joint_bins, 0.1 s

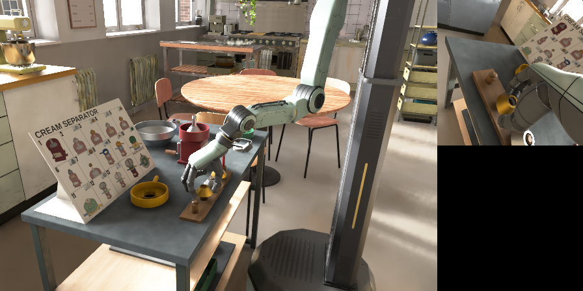R joints -58 3 90 -17 -60 28, 389 427 46, 0 0 -100, 83 55 0, 51, tips 20 20 149, 31 90 150, 8 91 150, -14 49 72. Torso joints 721. Base. Camera 64 1337 599, 27 -88 -38, -95 -30 3

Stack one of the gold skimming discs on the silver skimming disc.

130 127 136 130 122 123 80 128 128 128 128 128 128 128 128 128 128 128 127 128 128 128 128
